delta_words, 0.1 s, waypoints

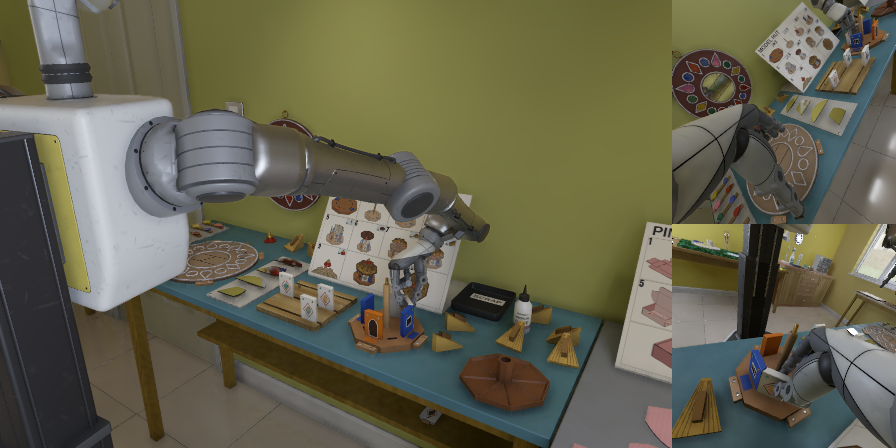R 155 577 1068, -1 95 -32, -99 -6 -14, 0, tips 17 41 134, 18 65 135, 7 48 68, -11 46 60. L -510 428 1329, 0 100 0, -91 0 -42, 104, tips 9 10 133, 25 -112 135, 6 -113 135, -11 -113 131. Base. Camera 650, -1 33 94, 100 3 0

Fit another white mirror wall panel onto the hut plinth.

R near 1 tipaway 0 open 2t499498500i499502500m500500500r500499501 L right 0 tipaway 0t500500500m500500500
